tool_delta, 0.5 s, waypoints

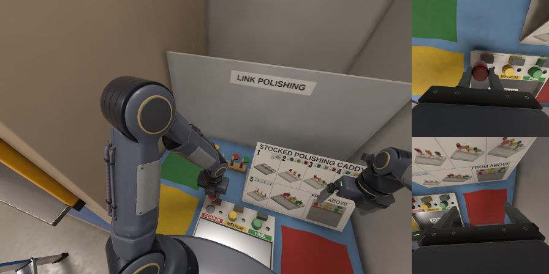R 430 534 208, 0 100 1, 95 0 -32, 110. L 26 661 304, 0 100 1, 95 0 -32, 37. Base. Camera 787, 0 73 69, 100 0 0

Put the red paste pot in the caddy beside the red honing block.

R500501500499499500500 L469501552500499500490 B500500500
